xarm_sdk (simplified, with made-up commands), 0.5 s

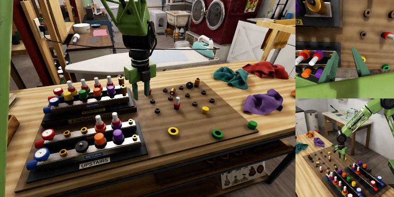R 753 63 997, -2 -1 -100, 78 -63 -1, 39. Base. Camera 272 -137 1367, 76 27 -59, 33 -94 0
arm.set_servo_cartesian([753.1, 63.0, 997.5, -179.4, 0.9, 51.1])
arm.set_gripper_position(321)
base.move(0.0, 0.0, 0.0)

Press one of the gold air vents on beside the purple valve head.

arm.set_servo_cartesian([862.2, 2.8, 990.0, -180.0, 0.3, 64.1])
base.move(0.0, 0.1, 0.0)
